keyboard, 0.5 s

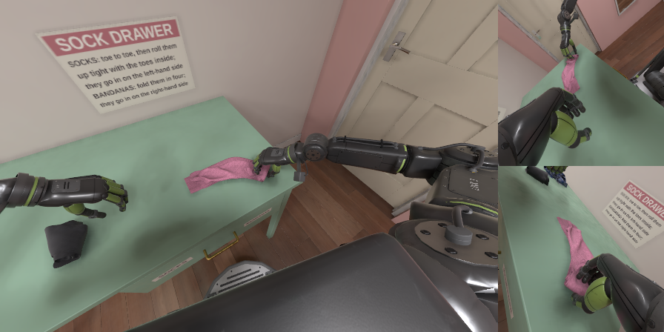R 57 518 368, -16 98 6, -93 -18 34, 28, tips 15 26 124, 21 69 125, 4 68 125, -13 69 122, -28 71 109. L -370 426 180, 0 100 1, -87 1 -49, 31, tips 15 -24 124, 21 -70 125, 4 -70 125, -12 -70 122, -28 -73 109. Base. Head -18 52. Camera 722, 0 79 61, 100 0 0

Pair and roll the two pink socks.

R> a1 f5 thumb 0 -1 1
